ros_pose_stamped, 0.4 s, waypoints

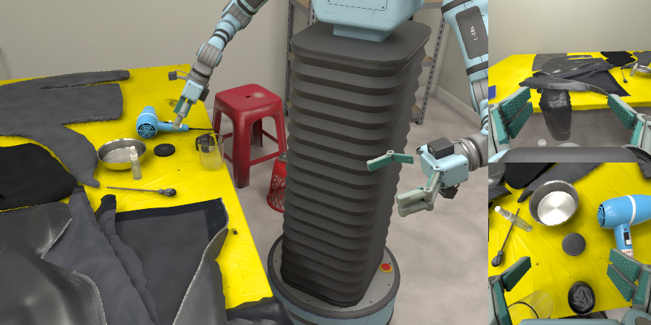R 290 -461 109, 36 -34 -87, -83 -54 -13, 120. L 526 240 266, 64 -71 -29, -74 -67 -1, 120. Camera 1240 391 758, -71 -45 -54, -53 85 -1
right_pose: {position: {x: 0.2898, y: -0.4614, z: 0.1087}, orientation: {x: 0.841, y: -0.477, z: 0.248, w: 0.061}}
right_gripper: {position: 0.1200}
left_pose: {position: {x: 0.5258, y: 0.2400, z: 0.2662}, orientation: {x: 0.733, y: -0.329, z: 0.547, w: 0.237}}
left_gripper: {position: 0.1200}

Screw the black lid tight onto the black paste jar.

right_pose: {position: {x: 0.2826, y: -0.4583, z: 0.1008}, orientation: {x: 0.839, y: -0.485, z: 0.238, w: 0.069}}
left_pose: {position: {x: 0.5258, y: 0.2399, z: 0.2663}, orientation: {x: 0.733, y: -0.329, z: 0.547, w: 0.237}}
